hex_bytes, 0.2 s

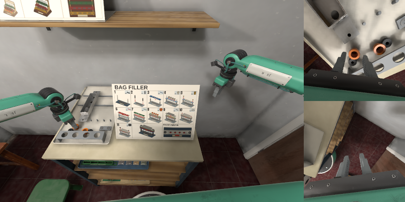R 370 469 512, 0 100 1, 80 0 60, 27. L -437 578 379, 0 100 0, 70 0 -72, 43. Base. Camera 628, 0 72 69, 100 0 0

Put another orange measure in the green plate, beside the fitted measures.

800800800800800800C118028008258008008009C9800800800
